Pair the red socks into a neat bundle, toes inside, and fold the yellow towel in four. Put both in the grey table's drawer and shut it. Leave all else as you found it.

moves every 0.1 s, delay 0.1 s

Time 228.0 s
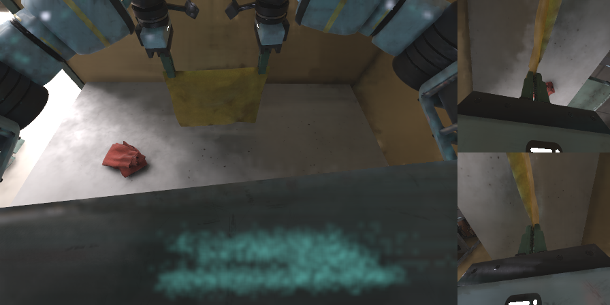C560 R525580364500600499495501600004e581536317 L463580361500600499506499400004e416541302

R490509502503497500500 L489509496503497500500
R498521488504498500500 L498520485504498500500
R502526478505499501500 L502524477505499501500
R504525472506500501500e533512495 L503524472506500501500e472517487
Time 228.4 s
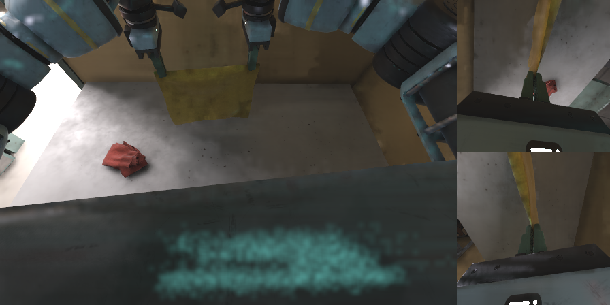C560 R519582367501600503489497599004e577537317 L456582361500600503511503401004e410544299

R504520469507500501500 L504520469507500501500
R504517467508500501500 L504517467508500501500
R504517466509500501500 L504516466508500501500
R504519467509499501500 L504519467509500501500
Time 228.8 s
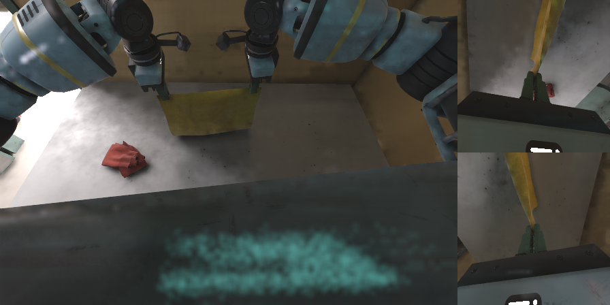C560 R520591354499599514489486598004e590541314 L458590347498599514511514402004e399551293

R504522468509499501500 L504521469510500501500
R504525471510500502500 L503524470510500502500
R504528473511500501500 L503528472511500502500
R503531473512500501500 L503531473511500502500
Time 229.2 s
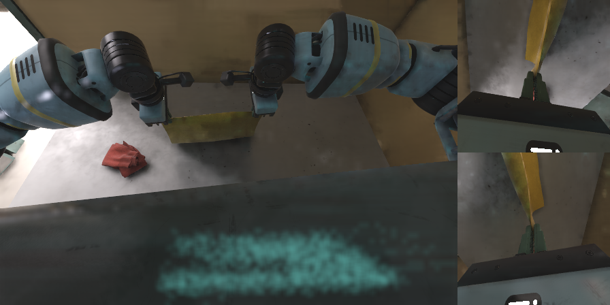C560 R522600340497596528489472595004e599547311 L459599333496596528511529405004e391557287

R503532473512500501500 L503532474511500502500
R503532473512499502500e504520493 L503532474512500501500
R503532474512499502500 L503532474512500501500
R503531474512500501500 L503532473512500502500
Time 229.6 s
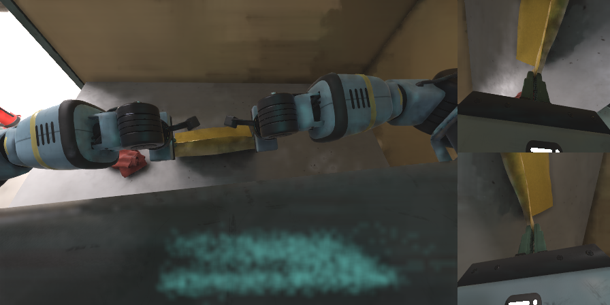C560 R523614328495590544490456589004e602556308 L461613321495590544510545411004e388567281

R503532473512500501500 L503533473512500502500e503525488
R503531473512500501500 L503532474512500502500e504527486
R503531474512500501500 L503531474512500502500e505531482
R502526477511499501500 L503526476511500502500
